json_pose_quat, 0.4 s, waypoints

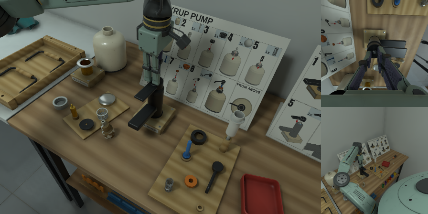R 780 -122 185, 0 0 -100, -98 -18 0, 16. Camera 384 -428 589, 56 39 -73, 62 -78 5
{"arm": {"position": [0.780, -0.122, 0.185], "rotation": [0.000, -0.768, 0.641, 0.001], "gripper": 0.016}}

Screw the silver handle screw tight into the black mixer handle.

{"arm": {"position": [0.780, -0.122, 0.182], "rotation": [0.000, -0.756, 0.655, 0.001], "gripper": 0.000}}
